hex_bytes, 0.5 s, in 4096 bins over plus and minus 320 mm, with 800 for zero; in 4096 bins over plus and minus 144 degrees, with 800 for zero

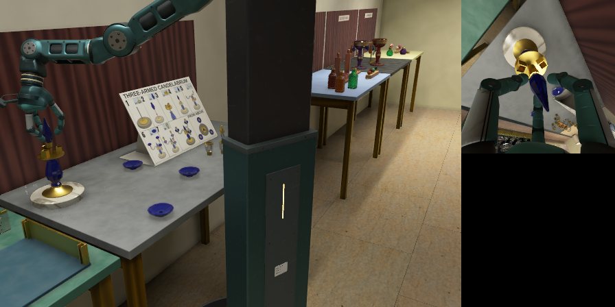R -576 359 1187, 3 97 26, 22 -26 94, 38, tips 0 -28 152, 23 14 153, -24 14 153. Base. Camera 587, -1 35 94, 100 2 0

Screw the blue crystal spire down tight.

7FA8007FE7F68EF4C8BD6800800800800800800800800800800800800
